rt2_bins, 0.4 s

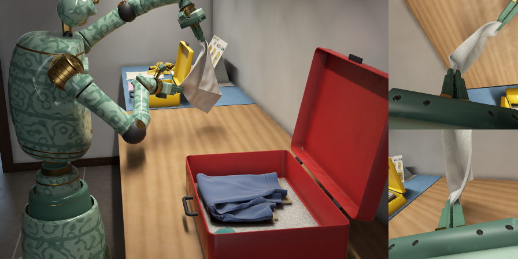R 541 71 209, 82 49 -28, 52 -86 1, 3. L 645 90 420, 40 -6 -91, -64 70 -33, 3. Base. Camera 165 -2096 731, 19 93 -30, 98 -20 -2

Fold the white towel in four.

0 128 98 133 115 146 148 255 121 134 119 122 134 130 255 128 128 128
